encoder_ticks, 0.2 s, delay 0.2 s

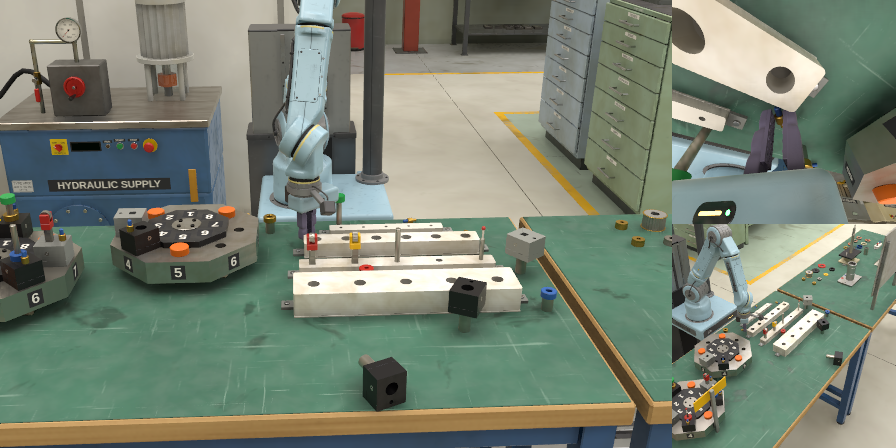R joints -15 23 -18 134 9 28 116, 415 2 31, 1 -1 -100, 66 -75 1, 11. Torso joints 480. Base. Camera 1801 0 655, -92 4 -40, 5 100 0
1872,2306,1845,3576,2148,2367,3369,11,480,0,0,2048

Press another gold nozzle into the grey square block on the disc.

1960,2217,1831,3573,2248,2417,3163,0,480,0,0,2048
